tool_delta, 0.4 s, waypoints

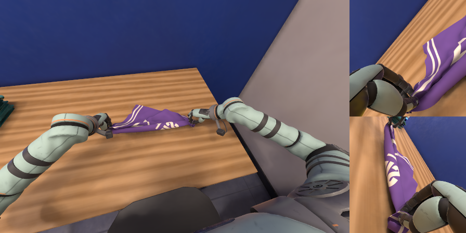R 106 483 328, -16 98 9, -87 -19 46, 0, tips 13 37 102, 16 47 104, 3 47 104. L -262 456 270, -1 100 5, 15 5 -99, 0, tips 15 -37 103, 17 -49 105, 3 -49 105. Base. Head -15 45. Camera 1339, 3 80 60, 100 -4 0

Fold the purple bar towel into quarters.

R501503503501500500514t500490502i502504501m500505501 L500500500t500486494i500511496m500505497 B500500500 E501500
